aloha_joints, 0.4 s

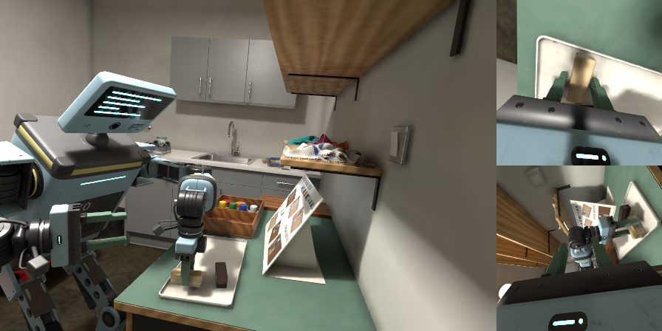R joints 108 85 -81 128 18 11 -24, 506 -230 1012, 60 80 1, 1 0 -100, 44. L joints 122 -1 -90 65 -91 90 -94, 565 -50 829, -1 0 -100, -35 93 1, 45. Torso joints 312. Base. Camera 959 -644 1259, -37 92 -15, 92 39 9
[2.131, -0.017, -1.568, 1.129, -1.586, 1.571, -1.633, 0.41, 1.878, 1.490, -1.406, 2.233, 0.322, 0.196, -0.413, 0.40, 0.312, 0.000, 0.000, 0.000]

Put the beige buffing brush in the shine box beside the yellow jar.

[2.131, -0.017, -1.568, 1.129, -1.586, 1.571, -1.633, 0.00, 1.878, 1.490, -1.406, 2.233, 0.322, 0.196, -0.413, 0.40, 0.312, 0.000, 0.000, 0.000]
